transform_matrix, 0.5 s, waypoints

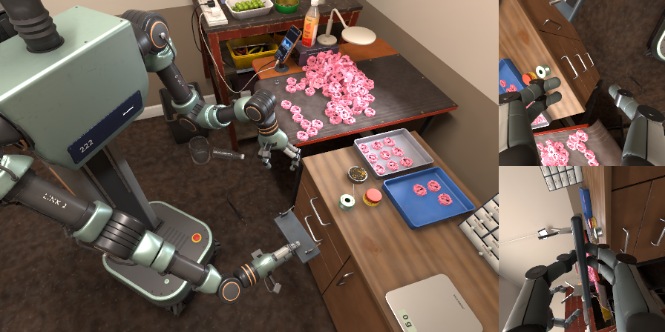R 623 83 766, 49 87 -6, -19 4 -98, 6, tips 0 -12 145, 12 11 146, -12 12 146. L 483 276 860, 35 2 -94, -92 -16 -35, 71, tips 0 50 146, 12 -38 140, -12 -37 140. Camera 671 -288 1605, -30 54 -79, 88 47 -1
right matrix: 0.849 -0.195 0.491 0.623 -0.493 0.042 0.869 0.083 -0.190 -0.980 -0.061 0.766; gripper: 0.006; thumb: 0.000 -0.012 0.145; index: 0.012 0.011 0.146; middle: -0.012 0.012 0.146
left matrix: 0.158 -0.923 0.351 0.483 -0.987 -0.160 0.024 0.276 0.035 -0.350 -0.936 0.860; gripper: 0.071; thumb: 0.000 0.050 0.146; index: 0.012 -0.038 0.140; middle: -0.012 -0.037 0.140

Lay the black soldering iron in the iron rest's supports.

right matrix: 0.843 -0.246 0.478 0.617 -0.474 0.078 0.877 0.082 -0.254 -0.966 -0.051 0.773; gripper: 0.000; thumb: 0.000 0.010 0.134; index: 0.012 -0.007 0.138; middle: -0.012 -0.007 0.138
left matrix: 0.378 -0.861 0.339 0.399 -0.921 -0.385 0.049 0.331 0.088 -0.331 -0.939 0.795; gripper: 0.041; thumb: 0.000 0.029 0.129; index: 0.012 -0.025 0.131; middle: -0.012 -0.025 0.131
